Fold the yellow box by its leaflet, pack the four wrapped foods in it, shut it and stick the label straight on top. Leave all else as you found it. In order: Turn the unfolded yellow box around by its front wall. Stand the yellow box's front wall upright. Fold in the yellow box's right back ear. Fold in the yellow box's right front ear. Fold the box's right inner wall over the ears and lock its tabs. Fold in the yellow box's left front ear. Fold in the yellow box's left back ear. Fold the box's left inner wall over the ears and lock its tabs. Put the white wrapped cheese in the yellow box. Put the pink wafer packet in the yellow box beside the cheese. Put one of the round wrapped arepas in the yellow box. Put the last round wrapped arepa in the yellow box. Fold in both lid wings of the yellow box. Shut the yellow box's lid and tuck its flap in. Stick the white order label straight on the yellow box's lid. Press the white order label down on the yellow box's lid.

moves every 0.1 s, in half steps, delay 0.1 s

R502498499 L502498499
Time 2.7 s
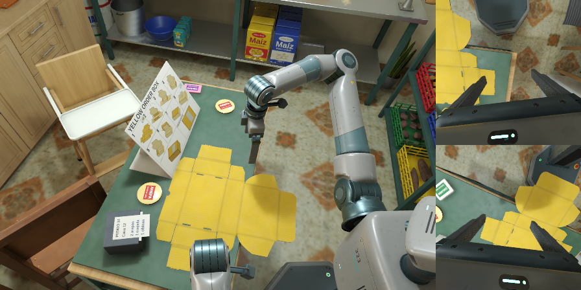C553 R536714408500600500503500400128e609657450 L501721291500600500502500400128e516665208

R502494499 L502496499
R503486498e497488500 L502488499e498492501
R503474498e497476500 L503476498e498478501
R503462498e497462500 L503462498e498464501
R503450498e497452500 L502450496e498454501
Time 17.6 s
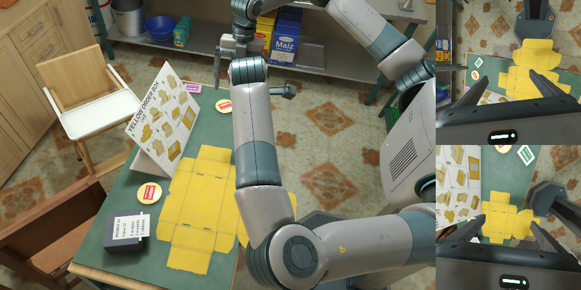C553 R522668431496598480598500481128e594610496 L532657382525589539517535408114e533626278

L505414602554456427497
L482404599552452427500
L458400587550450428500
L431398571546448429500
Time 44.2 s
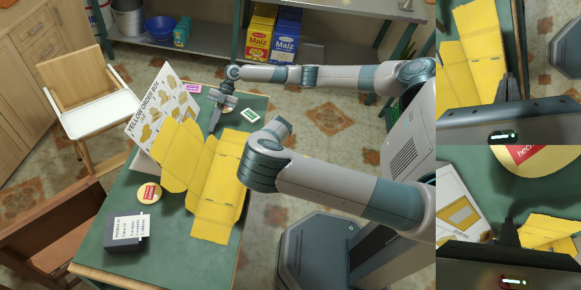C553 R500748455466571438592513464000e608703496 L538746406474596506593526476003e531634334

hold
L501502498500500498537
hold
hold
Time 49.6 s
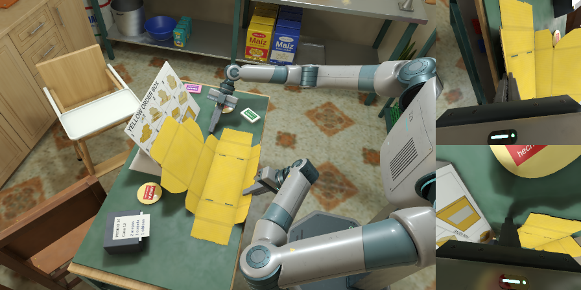C553 R500748455466571438593513464000e608703496 L533747378442580515422440520003e534683293

L496500499490500459500
L494500500489500457500
L494500500489500457500
R500498494 L496500499490500459500
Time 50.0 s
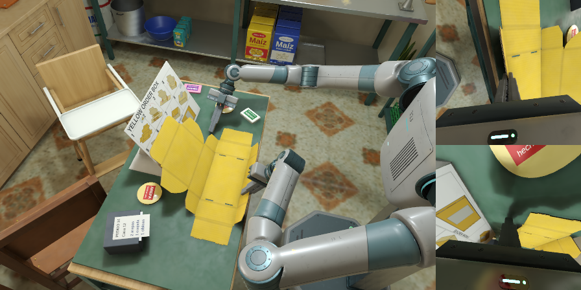C553 R500748455466571438592513464000e608703496 L532746378463592509411462523003e532675292

R496498474 L498500499493500471500
R492498451
R489500433e481506480
R495498429
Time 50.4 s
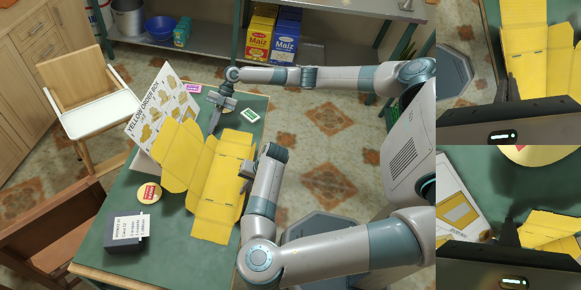C553 R498748449466571438593513464000e607704494 L531746378474596506407473524003e531673291

R524484440502500500500
R556468451506500499500
R580464451510500498500
R580466443512500497500
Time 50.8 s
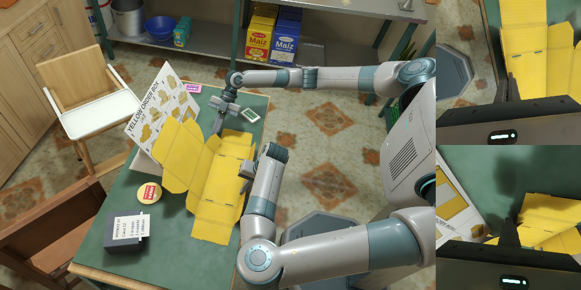C553 R505744440466573441592514464000e611705497 L531746378474596506406474524003e531673291

R556470428514500497500
R523470418513498495500
R480472414513498495500
R458478430511498495500
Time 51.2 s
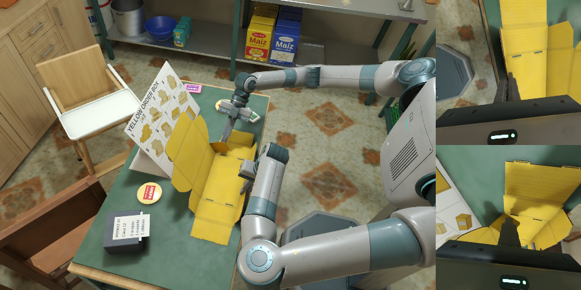C553 R511740427468578447593514465000e609704496 L531746378474596506407474524003e531673291

R483486484
R531494540500498498500
R573504585493498498500
R592514594489496499500
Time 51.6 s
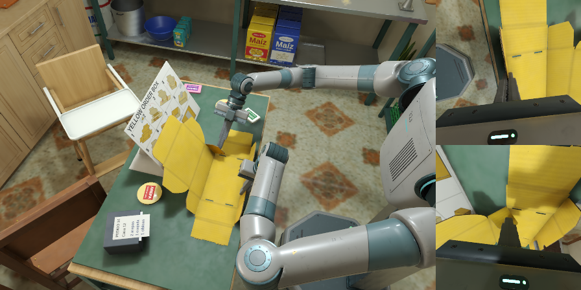C553 R512739430470580448593513466000e609702498 L531746378474596506406474524003e531673292

R602514584489496499500
R610512569491496498500
R620508550491496498500
R626508532491496496500
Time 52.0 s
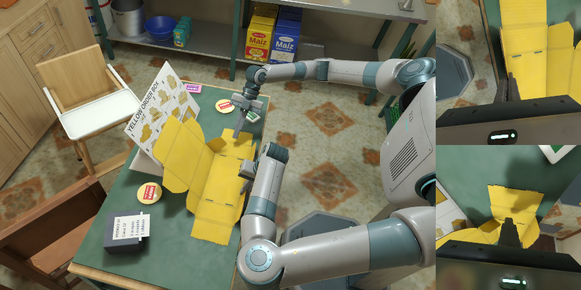C553 R530741443472577443594511468000e629702509 L531746378474596506407474524003e531673291

R629512505491496496500
R623514479491496496500
R588518447491496498500
R542516428491496498500
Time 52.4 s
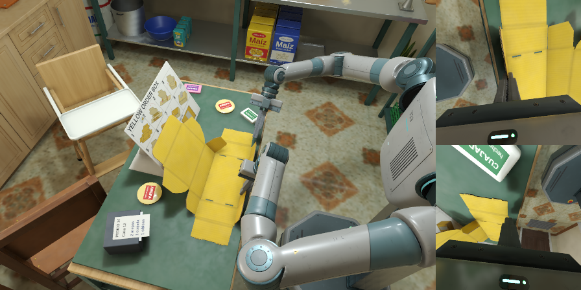C553 R551744441474574439595508469000e647700515 L531746378474596506407474524003e531673291

R491512424493496498500
R457504437497496497500
R428492460503498497500
R414482476509498496500
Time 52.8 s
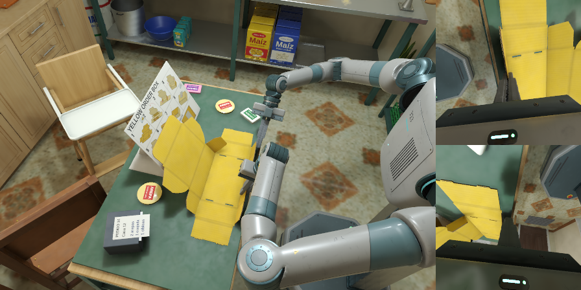C553 R546745430476573436595505471000e638706510 L531746378474596506406474524003e531673292

R408476470514500497500
R417480449516500496500
R441486422518500498500
R467494411516502498500
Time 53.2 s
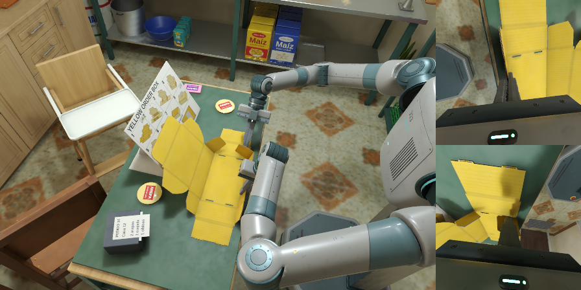C553 R532742423479579442596505472000e620706502 L531746378474596506406474523003e531673292

R489498431512500499500
hold
R501498489
hold
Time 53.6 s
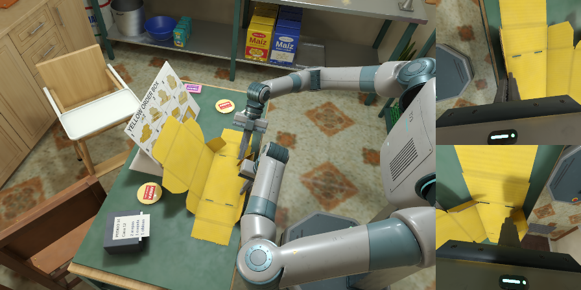C553 R530742415479582447596506472000e613707497 L531746378474596506406474524003e531673292

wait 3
R502500500
hold
hold
R504494542500500498500
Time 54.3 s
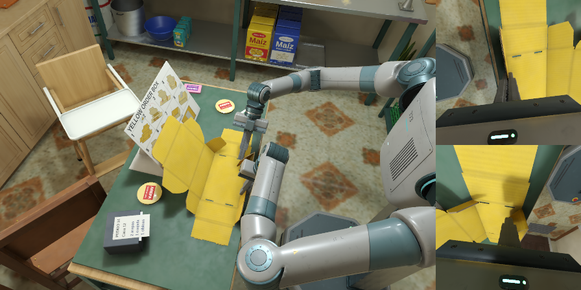C553 R530742415479582447596506472000e613707497 L531746378474596506406474524003e531673292

R509486586498500499500
R519474623498498499500
R524468628496498499500
R520466627
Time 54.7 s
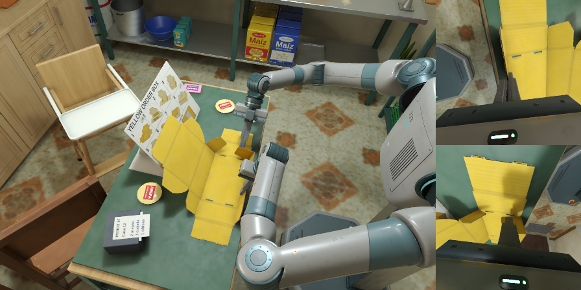C553 R533739432480581445596505472000e621702506 L531746378474596506407474524003e531673291

R507468626497498497500
R484472624497498497500
R463478623497496497500 L502502500502500500500
R452486619497498497500 L502494500507500502500
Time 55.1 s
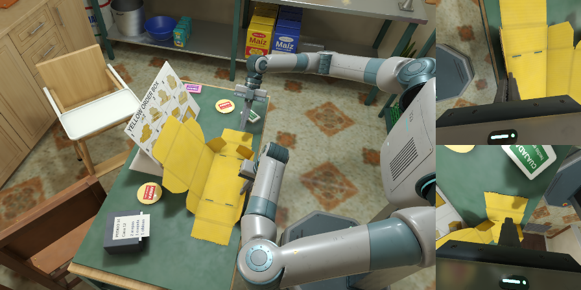C553 R531735454482580443596503474000e625695511 L531746378474596506407474524003e531673291

R450498612498498499500 L503486497512500505500
R462538580498498499500 L503478497517500508500
R479576538498498499500 L505474495517500510500
R488588493 L503482497512500507500
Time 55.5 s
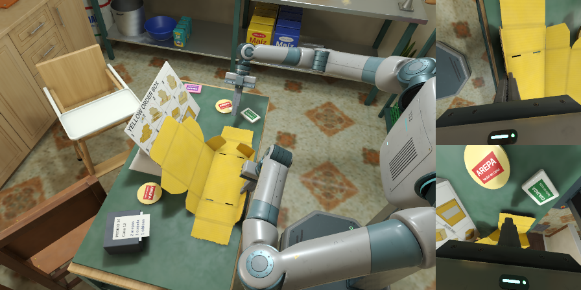C553 R524739469484579441597501475000e620694510 L531743378470595513408468521003e532673287

R489568464500500500510e483528473 L503490497
R481526441496500501508
R472492431492500502525 L502500500
R462470425488500503500 L502508500496500493500
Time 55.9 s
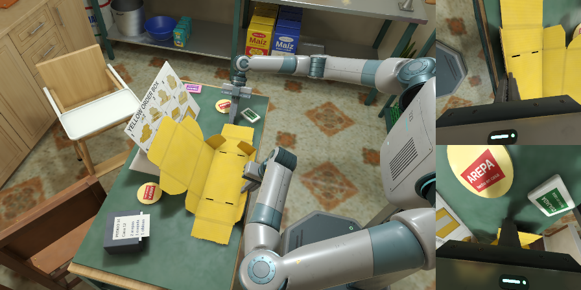C553 R521747462485577439597500476000e617698505 L532742378468594514408466521003e532673286

R457462426489500505540 L499514502490502486500
R453464436489500505535 L499522504485504481500
R451470444488500503540 L499522504485504481500
R450480451488500503528 L500516502488504486500
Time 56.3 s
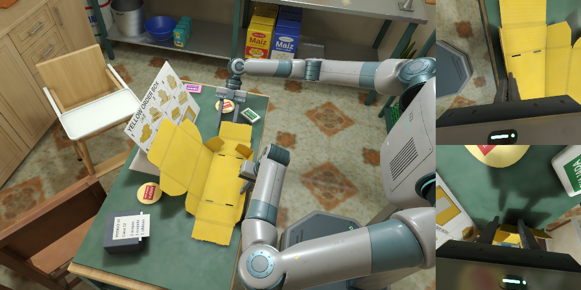C553 R513741451483573433597500476080e609699500 L531745378477597508406476523003e531673290

R449484453488500503529 L502506500
R446494450489502505500
R449502437486502503514
R443504424483506506500 L501504504500504500500
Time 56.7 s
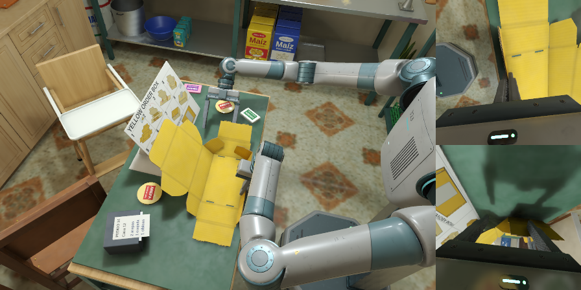C553 R505739444484567428597499478122e600699493 L531746378480598505405479523003e531672291

R453486427479506507494
R477478440484504508500
R499468465489504507491
R516466483
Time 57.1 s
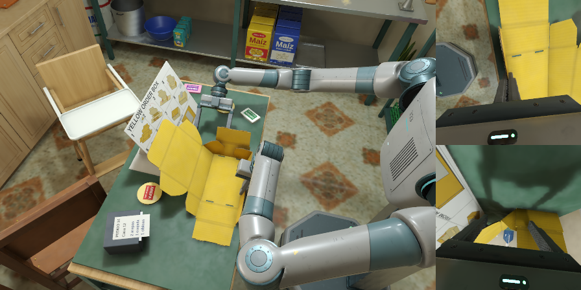C553 R499736434481559422597500476107e597702488 L531746378480598505405479522003e531672292

R524462490496502501484e519500520 L502504500500504498500
R526466489496500501500e519498520 L500504500498504492500
R530470488496500501484 L500504500496504484500
R534476487496500501500 L498504500495504481500
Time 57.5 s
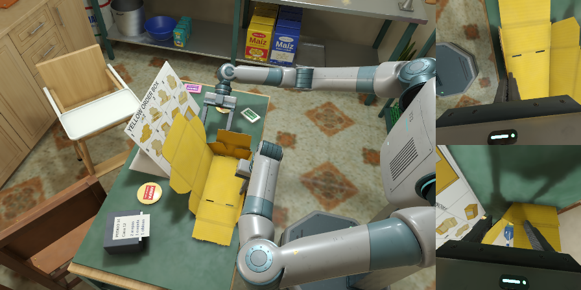C553 R503731432480558421597500476075e601702492 L531746378483599504404483523003e531672292

R536480487496500501481 L498504500495502479500
R538484488 L498504500495502479500
R536486487 L498504500495502481500
R525488475498500500500 L500504500497502486500
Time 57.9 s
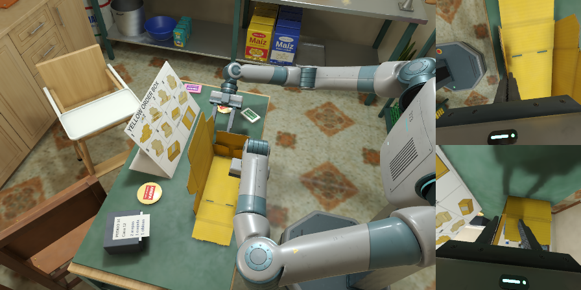C553 R509728431479556420597500475056e607704495 L530746378496600501403496523003e530671293

R509486463496500501500
R496484450494500501500
R491484447494500501496
R491490449494500501500
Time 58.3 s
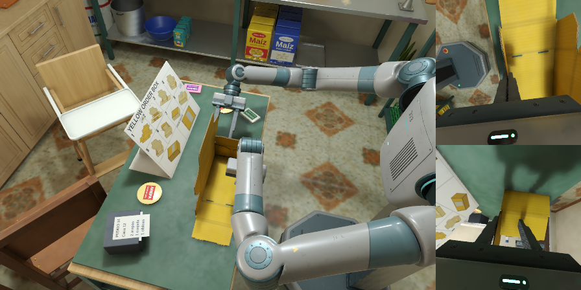C553 R509726424479554419597500475052e606705493 L530746379499600501403499523003e530671293

R492500452494498501500
R494516460490498502500
R496530468486500503500
R498538484479502505500
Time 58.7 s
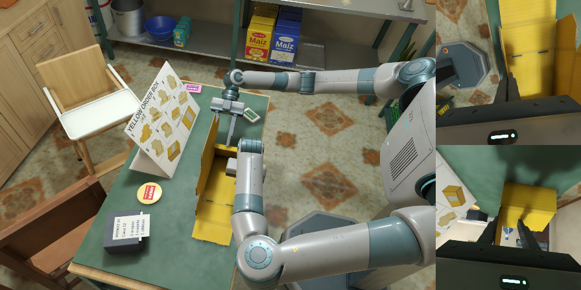C553 R508727418479550416597500476052e605708490 L530746379499600501403499523003e530671293

R499540496473502507497
R501538506471500507500
R504538509473500507500
R504526507
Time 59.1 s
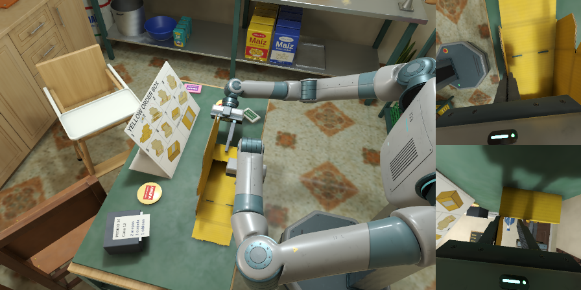C553 R508733417477535409597500476049e608716485 L530746379499600501403499523003e530671293

hold
hold
hold
R505510503502500500500 L502504500500502500533
hold
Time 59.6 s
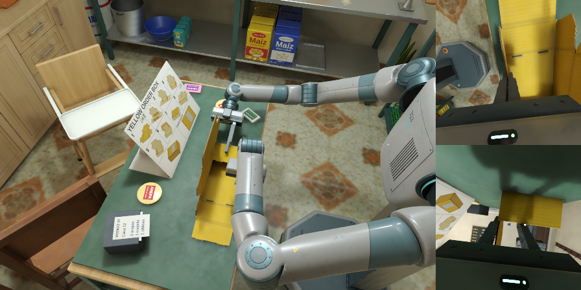C553 R508734418476531408597500475049e609717483 L530746379499600501403499523003e530671294

hold
hold
L501482498499490502500
L501456496498470509500e493472506
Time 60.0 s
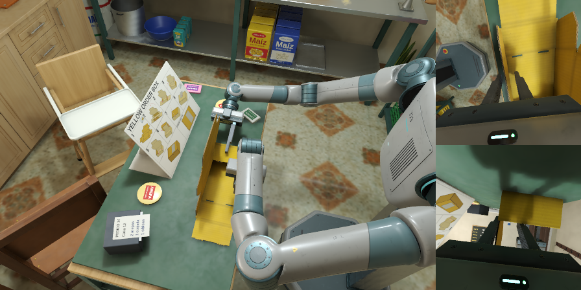C553 R508734418476530408597500475049e609718483 L530746379499600501403499524036e530671294

L501430496497450513504
L501420496498440517500
L501428510500436516506
L496446532502436518500
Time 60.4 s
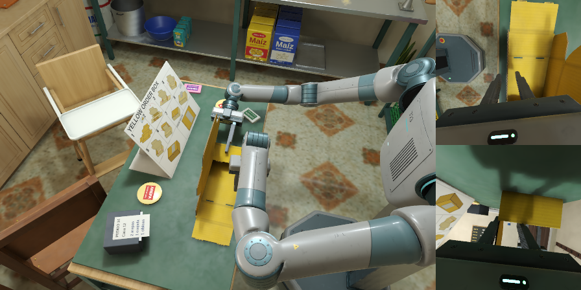C553 R508734418476530408597500475049e609718483 L530736378491600498400491496046e529665295

L493466555504436517506
L493478570504436517500
L492484576506436517506
L493486578509436518500
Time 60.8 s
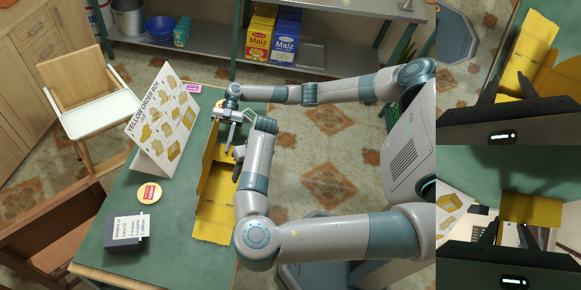C553 R508734418476530408597500475049e609718483 L528730387483598495410482459058e528664308

L491488579511438520505
L493488578513438519500e508496591
L495492578516438521506e511494584
L501496578518438520500e513490585
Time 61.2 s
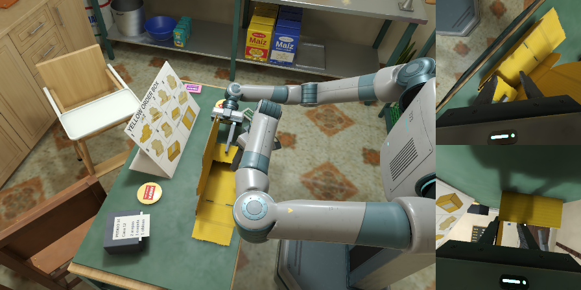C553 R508734418476530408597500475049e609718483 L527728401474596493434477428069e529664324

L506502575519440520506e517496582
L510508572519440520500e520502580
L511522559518450516500e517496566
L510542539513468511500e514502546
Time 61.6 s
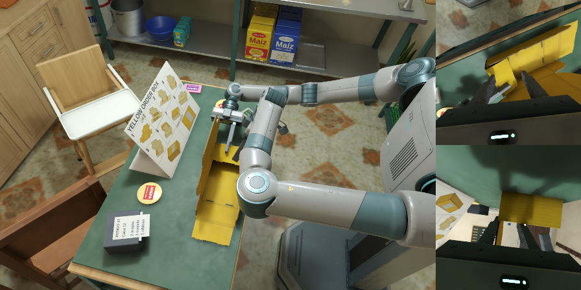C553 R508734418476530408597500475049e609717483 L528728414465593492467480408075e533663338

L505556519511486510500
L502560508511498512500
L503560503513502517475
L503556503512504522500
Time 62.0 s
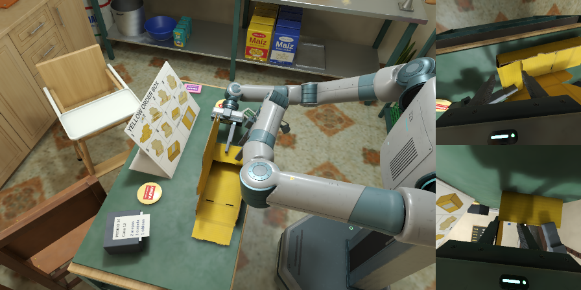C553 R508734418476530408597500475049e609718483 L528738418460591494478484404072e534667340

R502502500 L503544505518504520471
R499486494502496501500 L503526503530502511500
R499478494 L500512494533500502496
R498478492
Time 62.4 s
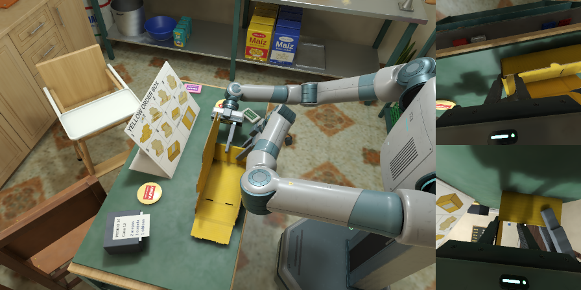C553 R508733418477531408597500476049e608717484 L529744419451587506477494403027e534674334

hold
hold
L503498503498500500490
L502498510494500501490
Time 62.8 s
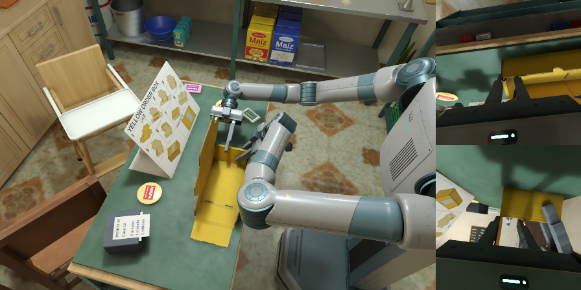C553 R508731417478531408597501477049e608716484 L529744419451587512477501403023e533674332

L503496514490500502490e508488539
L503492514486500503490e507480544
R501498498 L504490507490500502491e506486532
L502490500500500500492e498494499
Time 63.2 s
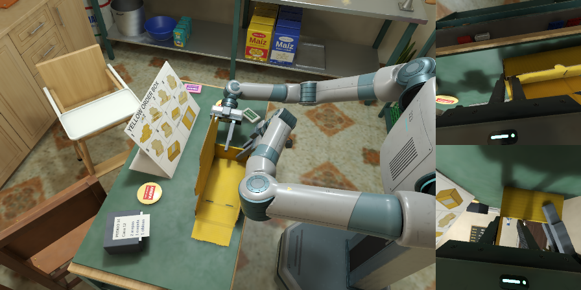C553 R507731417478531408597501477049e608716484 L529744421450587506477494403014e534672339

L501494496510500498494
L500504492514500499494
L500506494508500500494
L501504498498500500495
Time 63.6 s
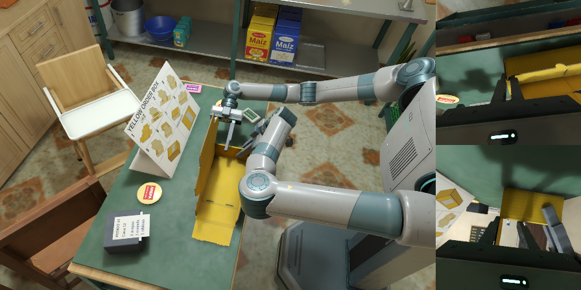C553 R507731417478531408597501477049e608716484 L529744420451587510477498403009e533673335

L503496503488500503495
L503494503484500504500
L502492501490500502500
L501488496506502499500
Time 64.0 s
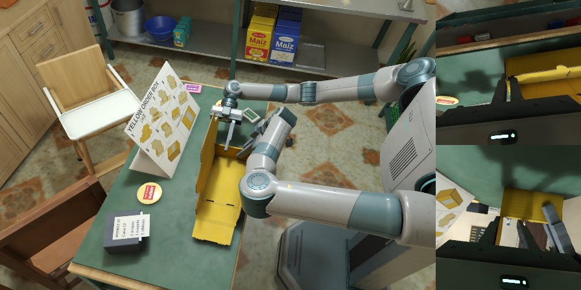C553 R507731417478531408597501477049e608716484 L529744421450586505478493403009e535672339

R501506496 L500492492516500498500
R501520496 L498504492516500498500
R501526496 L500510494
hold
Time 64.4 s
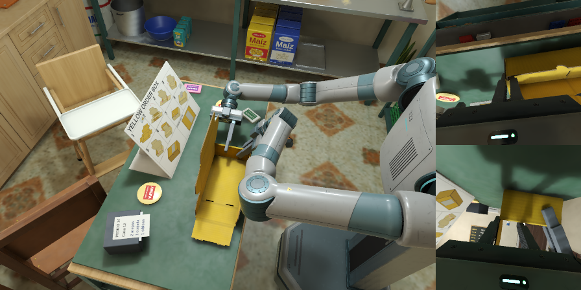C553 R507732417478531408597501477049e608717483 L529744420452587511477500403009e533674334

hold
hold
R502524501e498498499
R502534501
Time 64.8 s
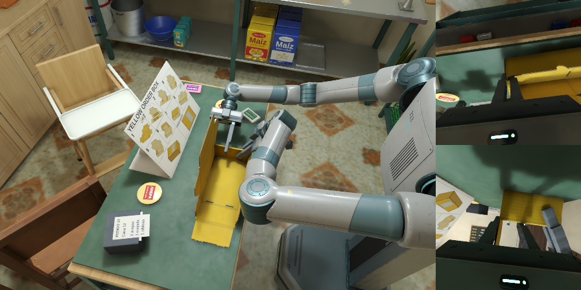C553 R507733417478530407597500477049e607717482 L529744420451587511477500403009e533674334

R502536501 L500502500500500500500
hold
hold
L500500500500500500515
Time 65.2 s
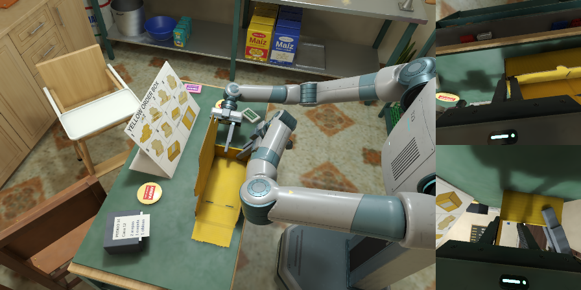C553 R507733417478529407597500477050e607716482 L529744420451587512477500403009e534674334

hold
hold
hold
L500500498
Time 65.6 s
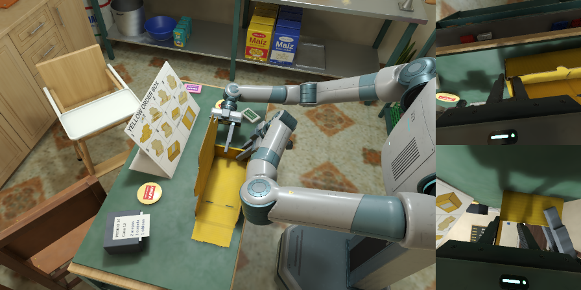C553 R507733417478529407597499477050e607716482 L529744420451587512477500403024e534674334

hold
hold
hold
hold
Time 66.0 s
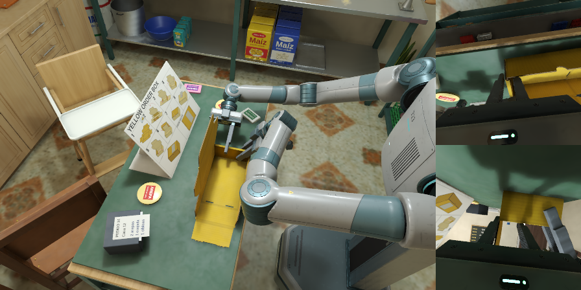C553 R507734417478530407597499477050e607716482 L529745420451587512477500403024e534674334

L497500503
hold
hold
hold
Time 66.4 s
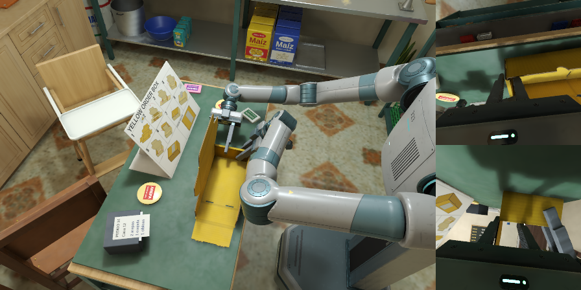C553 R507734417478530407597499477050e607716482 L529745421451587511477500403024e534674334

hold
R503512497 L521460493500500500504
R504492499505500503516 L542422487500500500508e491458504
R505474521 L560388483e487440507
R509460551 L561384472502500500500e488438501
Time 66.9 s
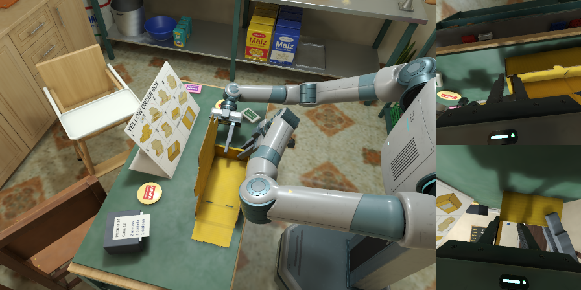C553 R507733417478531407597499477063e607716484 L533737420451587512477500403024e532669334

R518460588 L542402444506502492500e478452446
R527476609502500500500 L515426414513504484506
R534490611505498495500 L486454388519506477500
R538492594509498487496 L474472379522506474492
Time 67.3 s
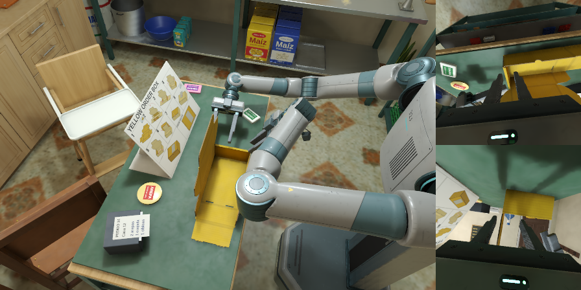C553 R510728432478532408597500476066e611711491 L539722411456588517476506403030e529663320

R542490562517496471500 L472488373522506474500e503514285
R547488531527496458497 L478498373522506474492e522514286
R549484508537500449500 L482506372523506476500e542512289
R549484500543504448496 L484512372522508474494e561516291
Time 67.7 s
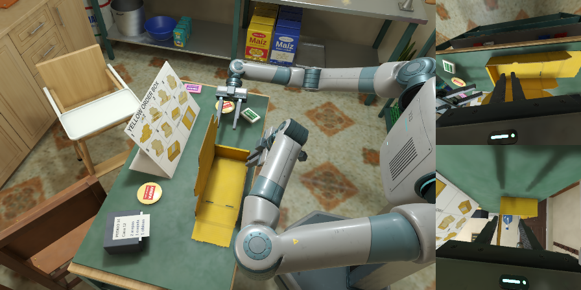C553 R517727443486545412596486478059e611703499 L534719389471591530474523406015e531665283

R548482496545510449500 L484514372522508474500e577514299
R548482496546514453497 L485514374522508474492e589510314
R546486495549520457500 L487520375523506476500e599504329
R541490490550526461497 L492528380525506475500
